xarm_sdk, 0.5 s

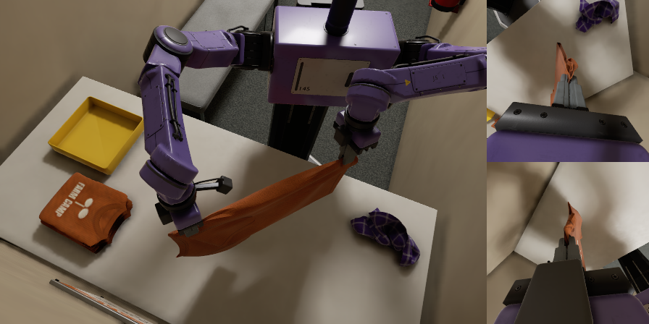R 607 -339 402, 13 6 -99, -87 -47 -14, 6. L 409 17 404, 13 6 -99, 87 47 14, 5. Base. Camera 826 -230 1093, -49 0 -87, -5 100 2
right.set_servo_cartesian([606.9, -339.2, 401.9, -171.7, -0.3, -61.6])
right.set_gripper_position(54)
left.set_servo_cartesian([409.4, 16.6, 403.6, 171.8, 0.3, 118.3])
left.set_gripper_position(45)
base.move(0.0, 0.0, 0.0)

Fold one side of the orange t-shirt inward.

right.set_servo_cartesian([595.9, -346.7, 411.8, -170.2, 0.2, -67.7])
right.set_gripper_position(37)
left.set_servo_cartesian([442.4, 31.4, 413.2, 170.1, -0.1, 111.9])
left.set_gripper_position(31)
